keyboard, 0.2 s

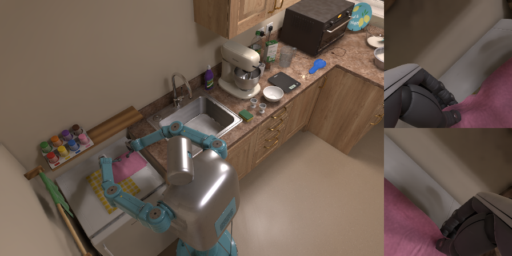R -519 1523 1150, -9 99 11, -62 -14 77, 0, tips 15 39 123, 21 54 125, 4 54 125. L -668 1511 1029, -9 99 11, 62 14 -77, 1, tips 16 -39 123, 22 -53 125, 4 -55 125. Base. Camera 2399, -5 75 66, 100 6 0

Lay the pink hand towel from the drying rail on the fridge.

R> a1 w2 z12 thumb -2 -16 3 index 1 18 3 middle 0 14 1 L> a1 w3 z12 thumb 0 18 3 index 1 -16 3 middle 0 -12 1
